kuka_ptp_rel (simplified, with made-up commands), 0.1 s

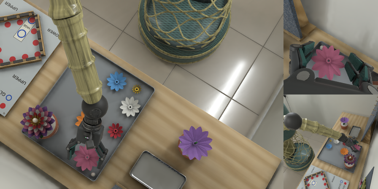R joints 122 14 23 89 -129 -22 -69, 997 -152 66, 73 3 -68, 4 -100 0, 99. Torso joints 565. Camera 985 50 1382, -20 -6 -98, -32 95 0

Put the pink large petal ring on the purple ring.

PTP_REL {A1 1.23, A2 -0.88, A3 0.28, A4 1.04, A5 0.56, A6 0.28, A7 -0.17}
